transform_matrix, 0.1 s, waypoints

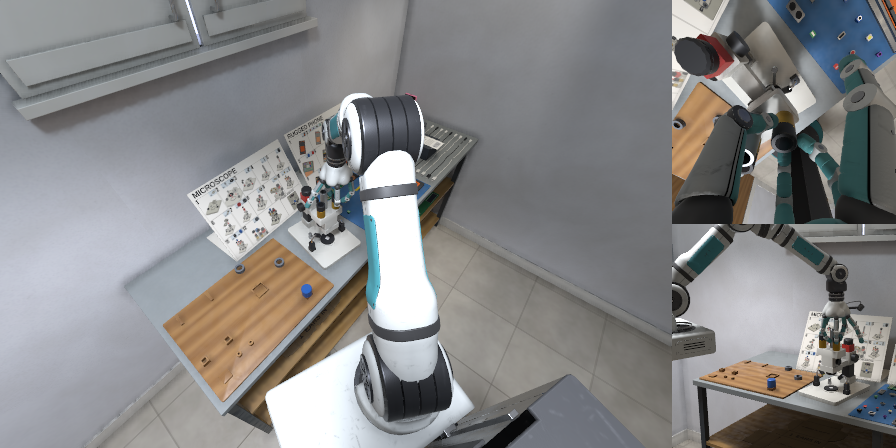R 629 -187 236, 1 1 -100, -98 -21 -1, 33, tips 0 -25 146, 93 -30 143, 15 20 147, -14 20 146, -97 -31 142. Base. Camera 12 148 904, 58 -31 -75, -48 -88 0
matrix: 0.212 -0.977 0.010 0.629 -0.977 -0.212 0.006 -0.187 -0.004 -0.011 -1.000 0.236; gripper: 0.033; thumb: 0.000 -0.025 0.146; index: 0.093 -0.030 0.143; middle: 0.015 0.020 0.147; ring: -0.014 0.020 0.146; little: -0.097 -0.031 0.142
base: 0.000 0.000 0.000

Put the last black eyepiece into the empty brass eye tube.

matrix: 0.212 -0.977 0.007 0.629 -0.977 -0.212 -0.001 -0.188 0.003 -0.007 -1.000 0.236; gripper: 0.044; thumb: 0.000 -0.030 0.146; index: 0.105 -0.034 0.135; middle: 0.017 0.024 0.147; ring: -0.018 0.024 0.146; little: -0.107 -0.034 0.134
